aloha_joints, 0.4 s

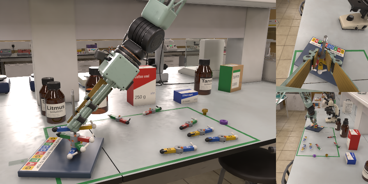R joints 28 48 100 -62 -14 47, 955 -409 1024, 65 -10 -76, -16 -99 0, 29. Torso joints 219. Base. Camera 1090 321 1296, -41 -88 -24, -91 42 1
[0.489, 0.829, 1.746, -1.078, -0.248, 0.814, 0.16, 0.219, 0.000, 0.000, 0.000]

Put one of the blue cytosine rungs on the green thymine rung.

[0.488, 0.849, 1.747, -1.006, -0.256, 0.740, 0.11, 0.219, 0.000, 0.000, 0.000]
